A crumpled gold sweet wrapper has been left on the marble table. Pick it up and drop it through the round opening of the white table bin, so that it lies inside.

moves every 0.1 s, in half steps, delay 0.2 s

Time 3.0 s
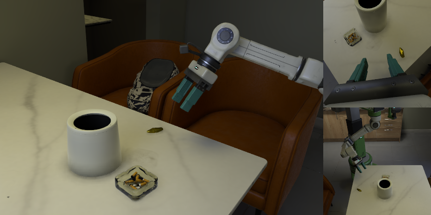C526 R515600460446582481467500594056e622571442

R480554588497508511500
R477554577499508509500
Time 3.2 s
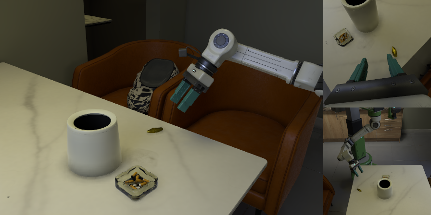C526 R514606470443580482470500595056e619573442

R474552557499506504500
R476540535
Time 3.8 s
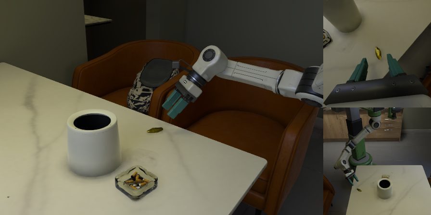C526 R507620486438576483474501597056e607576443

hold
hold
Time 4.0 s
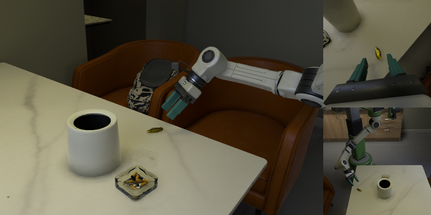C526 R507621486438576483474500597056e607576443

hold
R487514498
R473532496
R461546491
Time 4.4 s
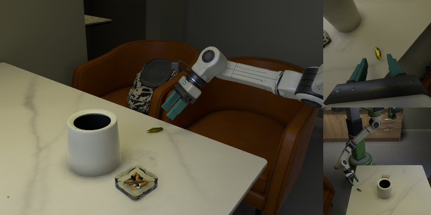C526 R507621486438576483474500597056e607576443

R459552490
R461550490
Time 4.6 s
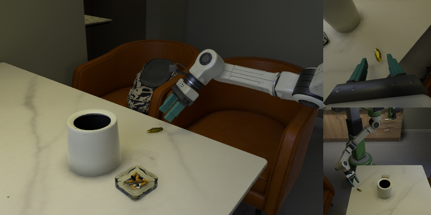C526 R504624486438576483474500597056e604577443

R470538493503500501500
R480524496
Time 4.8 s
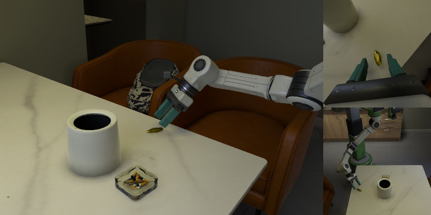C526 R501628485438576483474501597056e600579443

R489514497
R493506498
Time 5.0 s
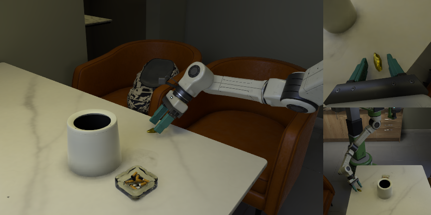C526 R496634484438576483474500597056e596580442

hold
hold
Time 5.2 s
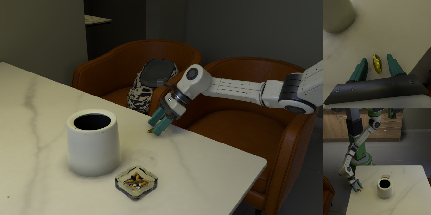C526 R495635484438576483474500597056e595580442

R496506499500502500464
hold
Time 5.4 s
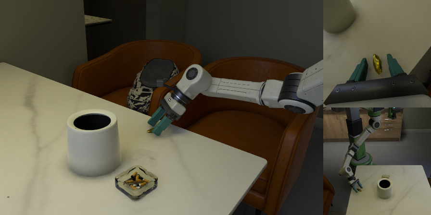C526 R495635484438576483474500597056e595580442

hold
R497506497
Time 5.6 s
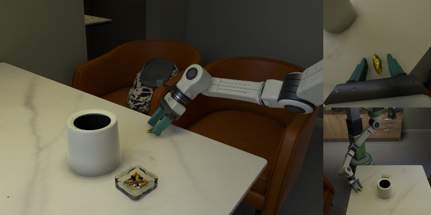C526 R495635484438577483474500597055e595580442

hold
hold
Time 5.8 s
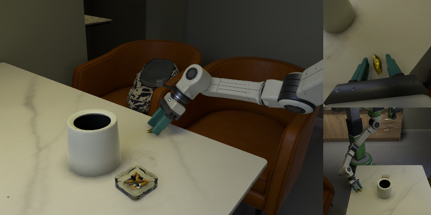C526 R495635484438577483474500597049e595580442

hold
hold
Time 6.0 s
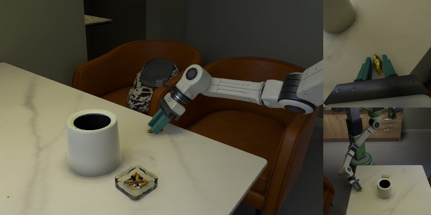C526 R495635483438576483475500597027e595580442

R497496499
R497482497
